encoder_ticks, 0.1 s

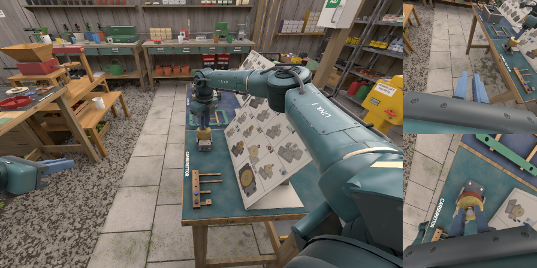R joints 96 33 -113 49 -73 79 -2, 612 -338 106, 0 0 -100, 25 -97 0, 21. L joints 44 47 -38 115 -117 59 5, 531 127 193, 58 -58 -57, -71 -71 0, 12. Torso joints 433. Base. Camera 105 -42 512, 69 -39 -61, -49 -87 0
3141,2426,763,2601,1216,2944,2030,21,2547,2578,1613,3355,716,2721,2101,12,433,0,0,2048

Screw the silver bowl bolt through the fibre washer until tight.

3132,2432,789,2603,1196,2952,1702,21,2547,2578,1612,3355,716,2721,2101,12,433,0,0,2048
